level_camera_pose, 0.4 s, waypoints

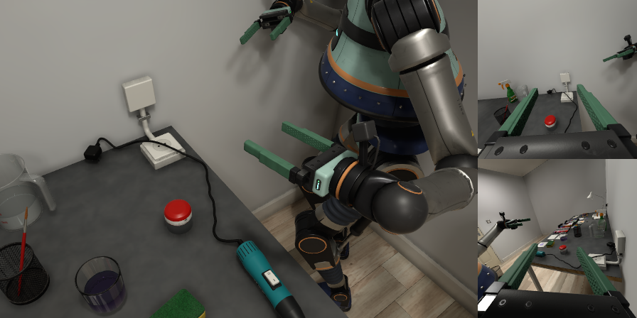R 51 438 946, -45 7 -89, -83 34 45, 80. L 53 400 488, -69 7 72, 72 10 68, 80. Camera 721, 0 68 74, 100 0 0
R513610487455507411417534545080 L513600372431507572572510568080

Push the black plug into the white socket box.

L512601372431507572572513568080
